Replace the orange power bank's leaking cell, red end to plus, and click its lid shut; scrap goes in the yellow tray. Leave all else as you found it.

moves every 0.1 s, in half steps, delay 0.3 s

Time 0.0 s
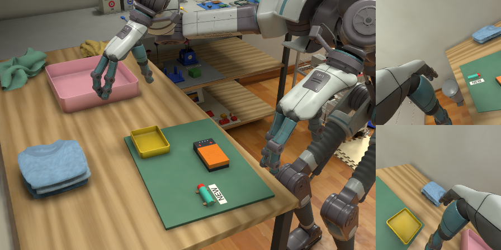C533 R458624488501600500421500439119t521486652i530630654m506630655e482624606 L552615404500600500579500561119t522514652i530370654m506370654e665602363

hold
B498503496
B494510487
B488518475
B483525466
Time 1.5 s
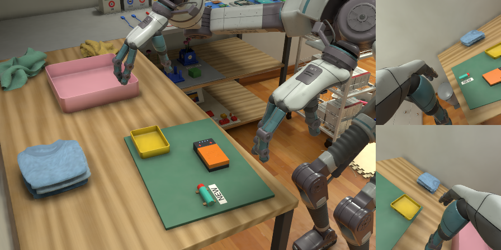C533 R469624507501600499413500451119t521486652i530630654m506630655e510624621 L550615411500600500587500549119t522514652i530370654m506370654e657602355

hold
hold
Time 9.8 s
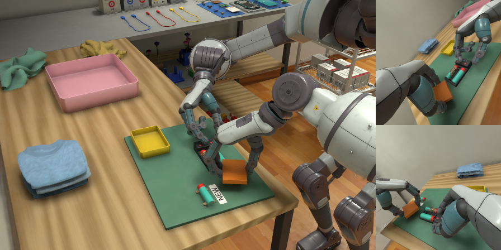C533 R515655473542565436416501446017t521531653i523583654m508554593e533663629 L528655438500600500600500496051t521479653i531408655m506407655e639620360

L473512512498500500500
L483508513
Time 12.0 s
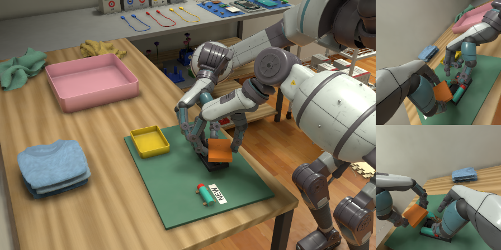C533 R510651464529567431408501461020t521531653i522589655m508554593e528668616 L519646448499600498600501496051t523480653i530409655m506408655e623617364

Lt504448482m501518494
hold
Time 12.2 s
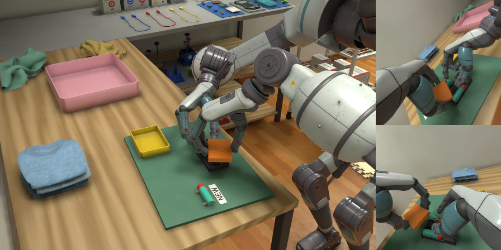C533 R511652461528567431407500463018t521531653i523585655m508554593e528670612 L519646448499600498600501496051t523480653i530409655m506408655e623617364

hold
hold
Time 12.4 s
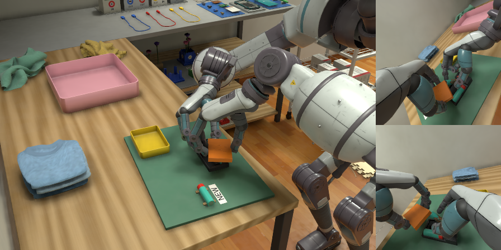C533 R511653460528567431407500463018t521531653i523585655m508554593e528671611 L519646448499600498600501496051t523480653i530409655m506408655e623617364

hold
R498502502
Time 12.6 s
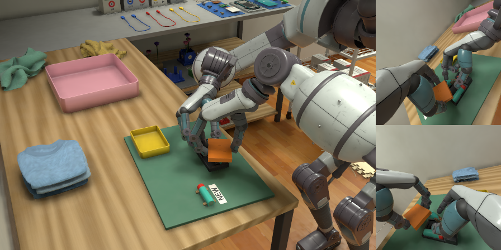C533 R511653460528567431407500463018t521531653i523585655m508554593e528671611 L519646448499600498600501496051t522480653i530409655m506408655e623617364

hold
R498502500
hold
R500502500
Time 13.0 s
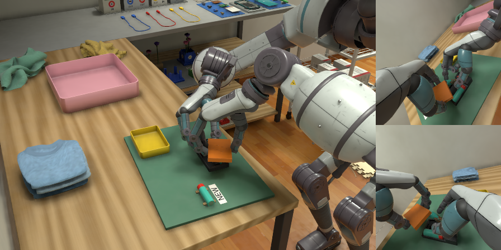C533 R511653460528567431407500463018t521531653i523585655m508554593e528671611 L519646448499600498600501496051t522480653i530409655m507408655e623617364

R500502500t500501500i500497500
R500504500t500504500i500494500
R500506500t500508500i501491500
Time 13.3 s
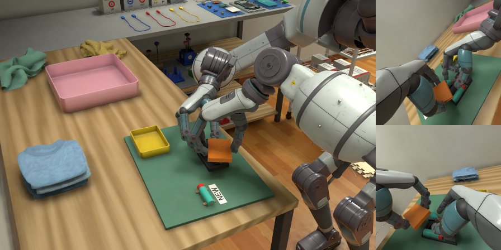C533 R511653460528567431407500463018t521531653i523585655m508554593e529671611 L519646448499600498600501496051t522480653i530409655m507408655e623617364

Rt500511500i501494500
R500502500t500506500i501494500
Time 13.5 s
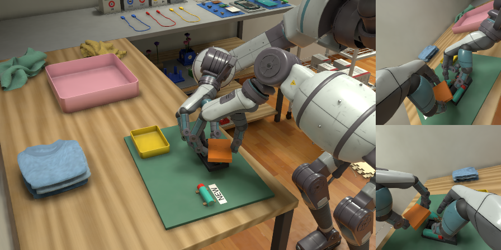C533 R511653460528567431407500463017t521532653i523584655m508554593e529671611 L519646448499600498600501496051t522480653i530409655m507408655e623617364

Rt500504500i500495500
Rt500501499i500497499
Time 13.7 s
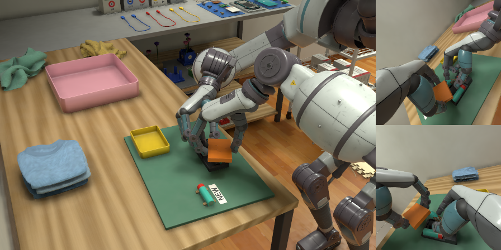C533 R511654460528567431407500463009t521536653i523578655m508554593e529671611 L519646448499600498600501496051t522480653i530409655m507408655e623617364

Rt501506498i501493498m500500498
Rt501510497i502489496m500499496 L502502498
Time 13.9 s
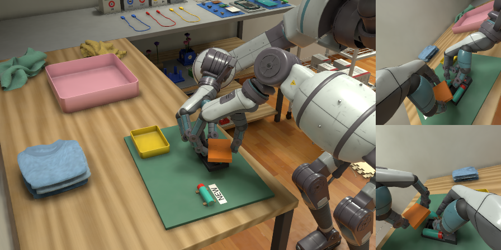C533 R511654460528567431407500463005t521540653i524576655m508554593e529671611 L519646448499600498600501496051t522480653i530409655m507408655e623617364

Rt501511497i502489496 L507496487
R500496500t501511497i502488496m500500496 L514488473502500500500
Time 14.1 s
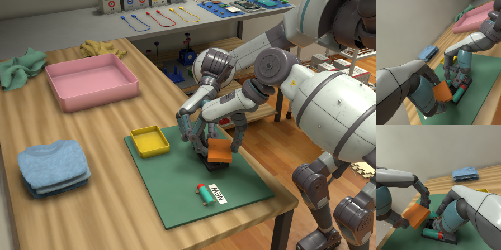C533 R511654460528567431407500463004t521540653i524576655m508554593e529671611 L519646448499600498600501496051t522480653i530409655m507408655e623617364

R500486500506500502500t501512497m500500496 L523482456508498501500e557490480
R500472498512500505500m500500496 L530484448516496501500e578494474
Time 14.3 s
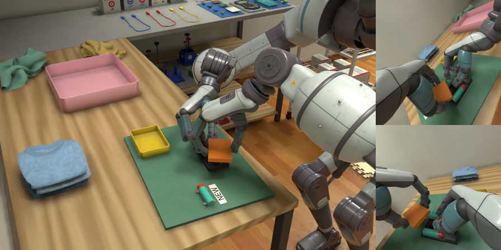C533 R511654460528567431407500463003t521541653i524575655m508554591e529671611 L519646448499600498600501496051t522480653i530409655m507408655e623617364

R498454496521500509500m500500496 L535494449526494502500
R490448501529500512500 L535506459532490502500
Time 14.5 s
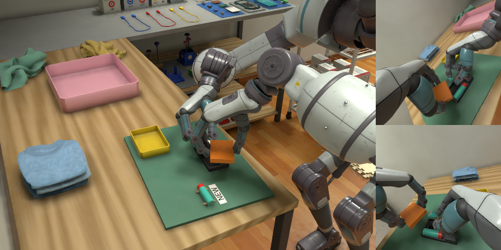C533 R511654460528567431407500463003t521541653i524574654m509554588e529671611 L521644444499600499600501496051t522480653i530409655m507408655e625617363

R470460508535500514500m500500496 L534514466534490502500
R451480515537500515500 L532514468534490504500
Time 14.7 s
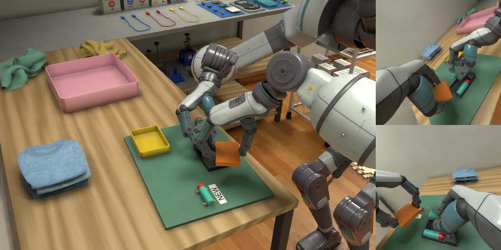C533 R511650460526571435407500463002t521541653i524574654m509554585e526669609 L524643439499600506600502498051t522480653i530409655m507408655e633616360

R437496520537500513500t502512497i501490497m500500496 L532514466536490503500
R431504523537502513500 L534514468536490503500
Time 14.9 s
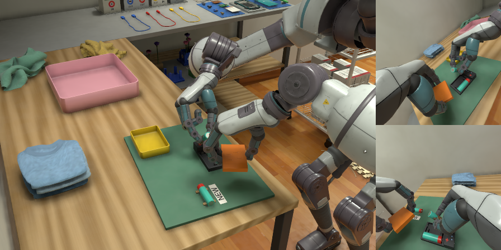C533 R509645461523579443407500463003t521541653i524574654m509554584e520664604 L528643436497598518600502502051t522480653i530409655m507408655e643618358

R431506523535502514500m500501498 L534514468534490504500
R431508521535500516500 L534516468534490504500
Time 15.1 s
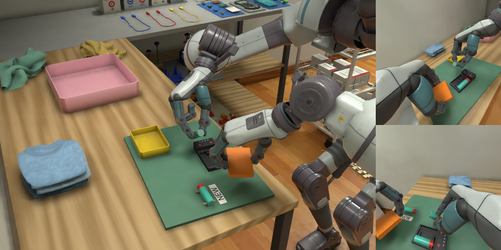C533 R504644463518587454407500463003t521541653i524574654m509554581e514657600 L531645433495595529600503506051t522480653i530409655m507408655e652620357

R431508521537500515500 L534516466536490503500e590490504
R431508521537500515500 L534516468536490503500
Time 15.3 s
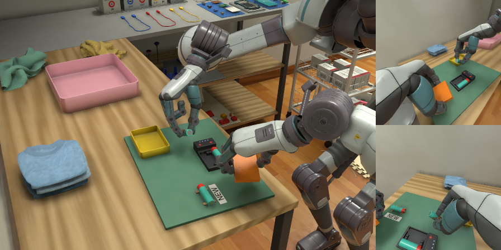C533 R496645466514593465407501463002t521541653i524574655m509554579e510652598 L535646430493591541600503509051t522480653i530409655m507408655e662621357

R435508521535500514500 L530514470532490504500
R443508518531500512500 L526514474528492502500
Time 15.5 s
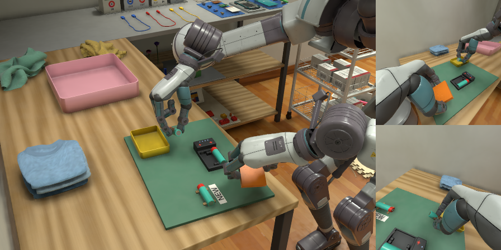C533 R489647469509597477407500463003t521541653i524574655m509555579e508647596 L538647427491585552599503513051t522480653i530409655m507408655e671622357

R457506513523500510500 L521510480522494500500
R471504510515500507500e492476495 L513506487514496501500
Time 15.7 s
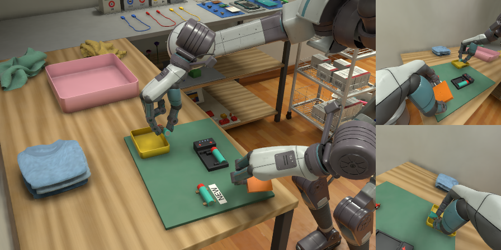C533 R483647471506599487407500463003t521541653i524574655m509555579e505643593 L540648425489580559599502516051t522480653i530409655m507408655e680620357

Re496482500 L506504494
L502500498502498500500
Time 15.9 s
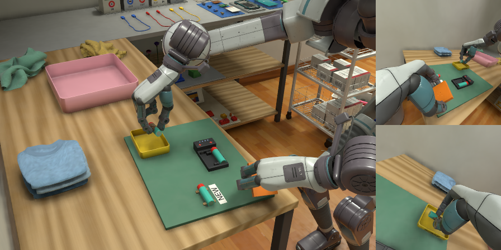C533 R476648474501600500407501463003t521541653i524574655m509555579e503639591 L544650422486572568598501520051t522480653i530409655m507408655e687620358

R500500500500500502500
hold
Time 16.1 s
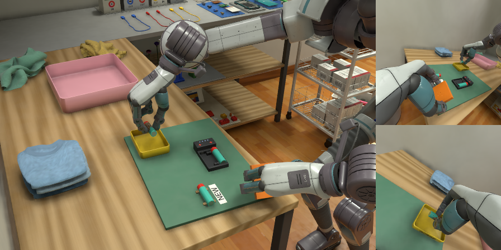C533 R474649474499600504407501463003t521541653i524574655m509555579e502637590 L545650421485569571598500521051t522480653i530409655m507408655e690619359

hold
R500500500
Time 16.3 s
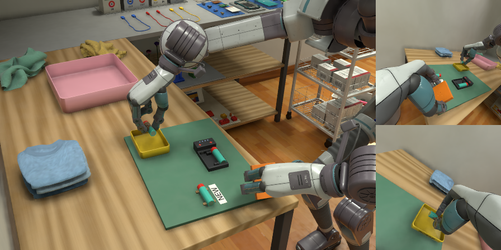C533 R473649475499600505407501463003t521541653i524574655m509555579e502636591 L545650421484568571598500522051t522480653i530409655m507408655e690619359

hold
R500506498
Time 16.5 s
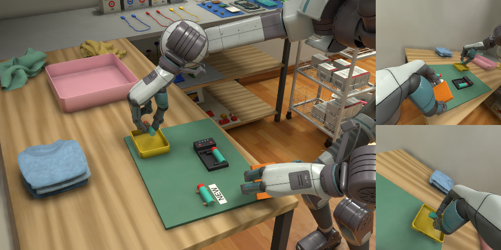C533 R473649475498600505407500463003t521541653i524574655m509555579e502636591 L545650421484568571598500522051t522480653i530409655m507408655e691618359

R502516494
R504528494
R502536496
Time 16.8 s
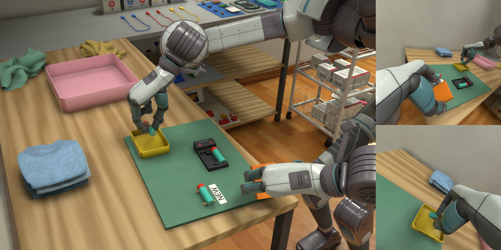C533 R473649475498600505407500463003t521541653i524574655m509555579e502636591 L545650421484568571598500522051t522480653i530409655m507408655e691618359

R500536498
R500530500
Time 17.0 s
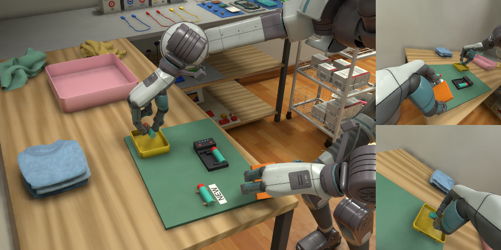C533 R473651474498600505407500463003t521541653i524574655m509555579e502636590 L545650421484568571598500522051t522480653i530409655m507408655e690618359

R500518500
R500508500
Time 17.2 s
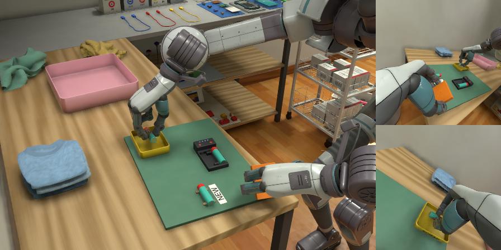C533 R473655474498600505407500463003t521541653i524574655m509555579e503638591 L545650421484568571598500522051t522480653i530409655m507408655e690619359

hold
hold
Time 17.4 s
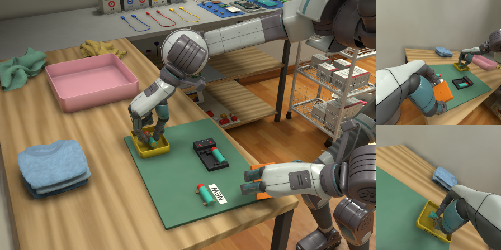C533 R473658474498600505407500463003t521541653i524574655m509555579e503639591 L545650421484568571598500522051t522480653i530409655m507408655e690619359

Rt503512496m500501500
hold
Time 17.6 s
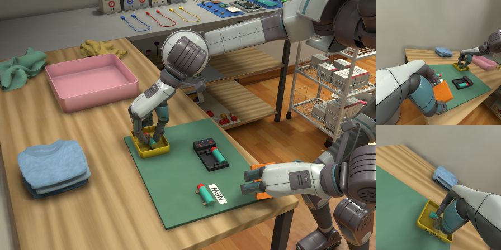C533 R473658474498600505407500463003t521541653i524574655m509555579e504639592 L545650421484568571598500522051t522480653i530409655m507408655e690619359

hold
R502498500
hold
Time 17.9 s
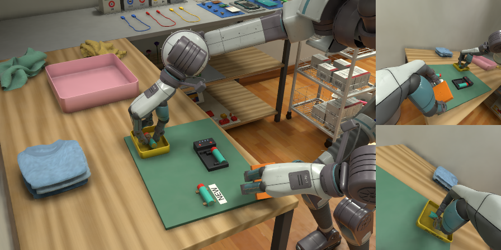C533 R473658474498600505407500463003t521541653i524574655m509555579e504639592 L545650421484568571598500522051t522480653i530409655m507408655e690618359

hold
hold
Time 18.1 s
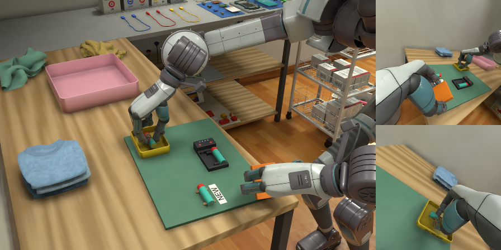C533 R473658474498600505407500463003t522541653i524574655m509556579e504639592 L545650421484568571598500522051t522480653i530409655m507408655e690619359

R500504500t501508498i501493498
R500506500t500502500i500498500
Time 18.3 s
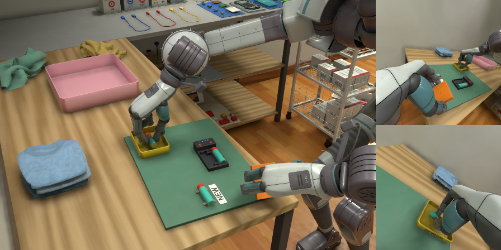C533 R474658474498600505407500463003t522541653i524574655m509556579e503639592 L545650421484568571598500522051t522480653i530409655m507408655e690619359

Rt500499500i500501500
hold
Rt500499500
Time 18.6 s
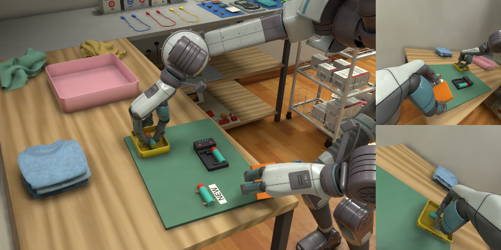C533 R474658474498600505407500463004t522541653i524575655m509556579e504639592 L545650421484568571598500522051t522480653i530409655m507408655e690619359

R500496500i500501500
R500482500t500497500i499503500
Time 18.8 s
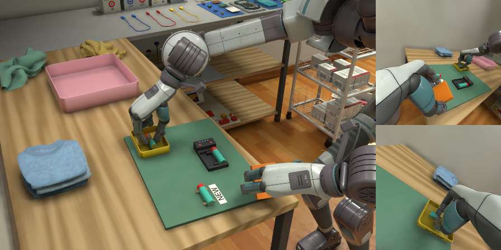C533 R474659474498600505407500463005t521540653i524576655m509556579e504640592 L545650421484568571598500522051t522480653i530409655m507408655e690619359

R502462496m500499502
R513442483t500497500i499503500m500501505
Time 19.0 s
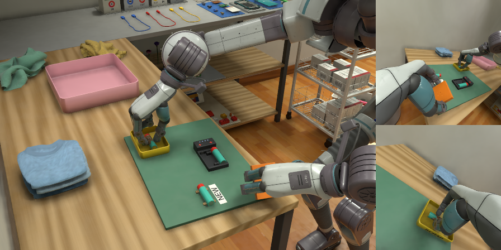C533 R474659474498600505407500463005t521540653i524576655m509556579e504640592 L545650421484568571598500522051t522480653i530409655m507408655e690619359

R526434466i500502500m500500506e475450462
R546456441498500498500m500497507e472440450
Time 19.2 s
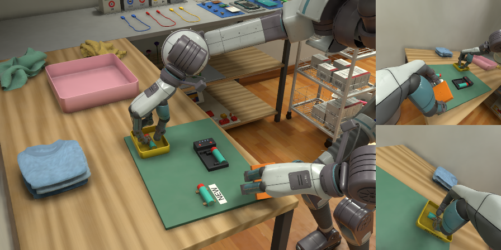C533 R474656474498600505407500463008t521538653i523577655m509556579e503639592 L545650421484568571598500522051t522480653i530409655m507408655e690619359

R560486420m500497506e475448436
R570508409498500498500m500500506e481456425
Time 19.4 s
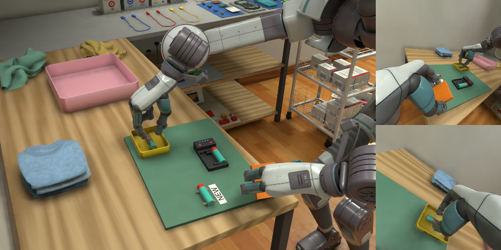C533 R475650471498600504407500463010t521537653i523579655m509556582e502637589 L545650421484568571598500522051t522480653i530409655m507408655e690619359

R572510409496500498500m500502505e486466419
R572508409m500500503e490464414
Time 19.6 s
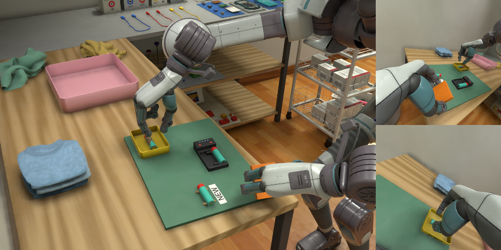C533 R480646465498600504407500463010t521536653i523580655m509554586e499630584 L545650421484568571598500522051t522480653i530409655m507408655e690619359

R570508411496500498500m500500502e494468412
R564506417496500498500e496456420 L500500500
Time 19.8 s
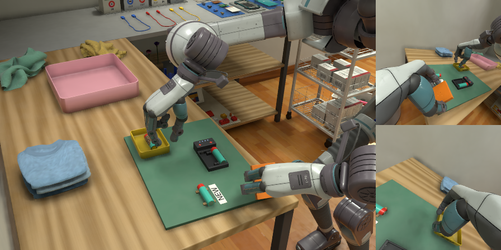C533 R486647458498600504407500463010t521536653i523580655m509553589e497626576 L545650421484568571598500522051t522480653i530409655m507408655e690619359

R557508428e501468428
R538502447498500498500
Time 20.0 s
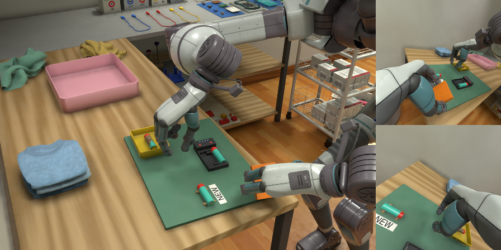C533 R495648446499600502407500463010t521536653i523580655m509554592e496622568 L545650421484568571598500522051t522480653i530409655m507408655e690619359

R526504468498500498500
R511502485
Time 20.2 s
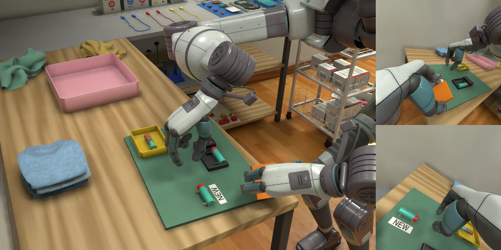C533 R502649437499600501407500464010t521536653i523580655m509554592e495618559 L545650421484568571598500522051t522480653i530409655m507408655e690619359

hold
hold
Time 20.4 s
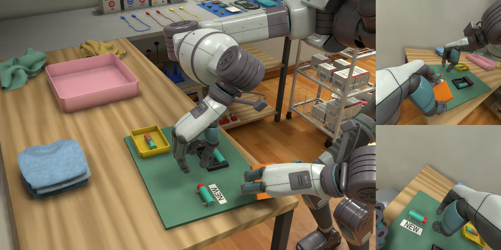C533 R505649432500600501407500464010t521536653i523580655m509554592e496616552 L545650421484568571598500522051t522480653i530409655m507408655e690619359

R502500500
hold
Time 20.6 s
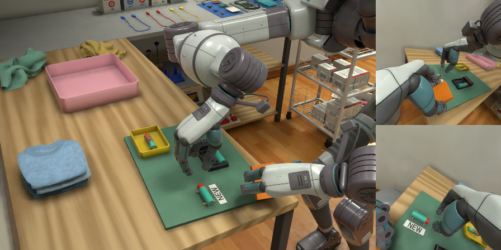C533 R506649431500600500407500464010t521536653i523580655m509554592e496616550 L545650421484568571598500522051t522480653i530409655m507408655e690619359

hold
R505504490t500498500i499502500
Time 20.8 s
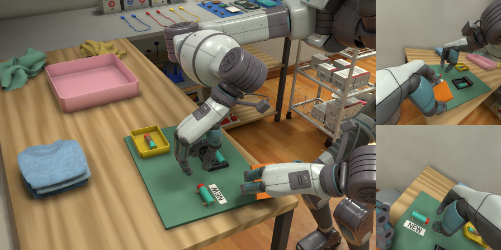C533 R506649431500600500407500464010t521536653i523580655m509554592e496616550 L545650421484568571598500522051t522480653i530409655m507408655e690619359

R510510477t500496500i499503500
R519516463t500497500e505496464 Lt504448482i499532490
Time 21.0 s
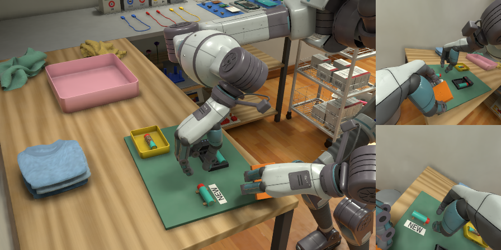C533 R507649431500600500407500463010t521536653i523580655m509554592e496616550 L545650421484568571598500522051t522480653i530409655m507408655e690619359

R523522454500498500500e503476460
R519528463i500501500e504480468
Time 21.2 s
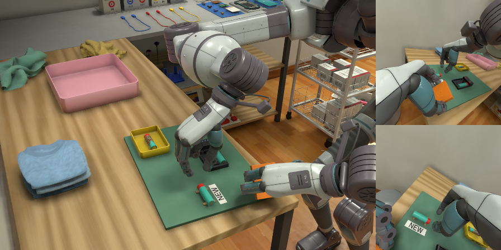C533 R507650430500600500407500464012t521535653i523581655m509554592e496617550 L545650421484568571598500522051t522480653i530409655m507408655e690619359

R511534479
R506532494
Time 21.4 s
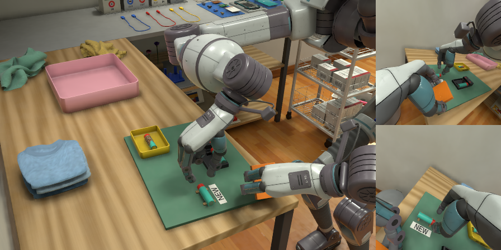C533 R509651427500600500407500464014t521533653i523582655m509554592e497617546 L545650421484568571598500522051t522480653i530409655m507408655e690619359

R502528500
R500516500
